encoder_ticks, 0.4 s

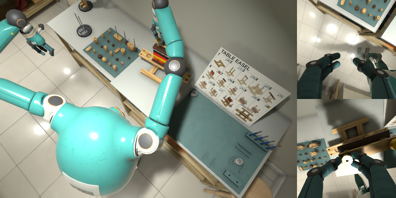R joints 130 36 -82 43 -75 104 -23, 626 -101 284, 0 -1 -100, -52 -85 1, 19, tips 0 -18 145, 12 18 146, -12 17 146. L joints 80 121 -36 110 -59 103 -67, 341 441 302, 0 0 -100, 0 -100 0, 30, tips 0 25 146, 12 -23 147, -12 -23 147. Torso joints 417. Base. Camera -25 -278 1102, 33 13 -93, 32 -95 -2
3523,2457,1120,2533,1197,3231,1792,19,0,-18,145,12,18,146,-12,17,146,2954,3426,1643,3302,1380,3225,1287,30,0,25,146,12,-23,147,-12,-23,147,417,0,0,2048

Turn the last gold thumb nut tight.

3530,2458,1095,2523,1221,3225,2396,4,0,-15,144,12,16,145,-12,15,146,2954,3426,1643,3302,1380,3226,1287,30,0,25,146,12,-23,147,-12,-23,147,417,0,0,2048
